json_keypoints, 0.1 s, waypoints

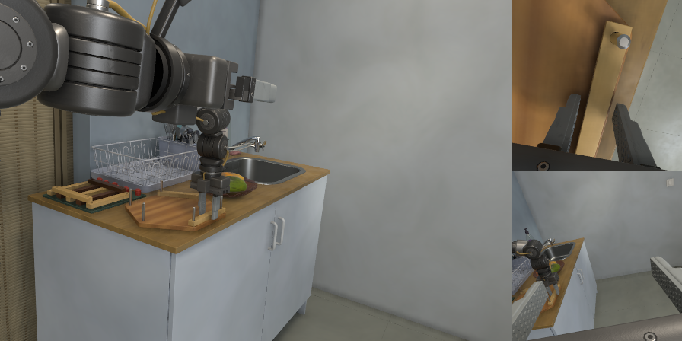R 589 -252 1287, 52 85 -9, 85 -52 0, 110. L 596 407 881, 0 0 -100, 82 -58 0, 36. Base. Camera 568 -764 1311, 13 96 -24, 99 -11 9
{"right": {"points": [526.1, -353.9, 1297.5, 533.3, -218.0, 1287.5, 644.0, -286.1, 1287.0]}, "left": {"points": [595.4, 407.1, 1001.2, 618.5, 390.7, 881.3, 573.1, 423.0, 881.1]}, "base": [0.0, 0.0, 0.000]}

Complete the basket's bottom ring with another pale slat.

{"right": {"points": [526.3, -353.9, 1297.1, 533.9, -218.0, 1287.3, 644.5, -286.3, 1286.6]}, "left": {"points": [594.1, 407.7, 1024.0, 617.4, 391.1, 904.2, 572.1, 423.6, 903.8]}, "base": [0.1, 0.0, 0.000]}
